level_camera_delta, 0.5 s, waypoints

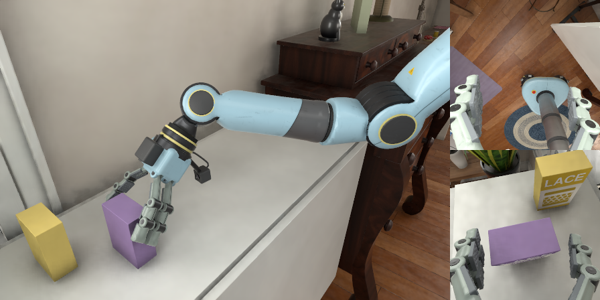R -170 362 395, -55 69 -46, -63 1 78, 104. L -72 261 -53, 0 100 0, -8 0 100, 104. Camera 1304, -1 50 87, 100 1 0

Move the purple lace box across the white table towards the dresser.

R500501501500500500466 L500500500
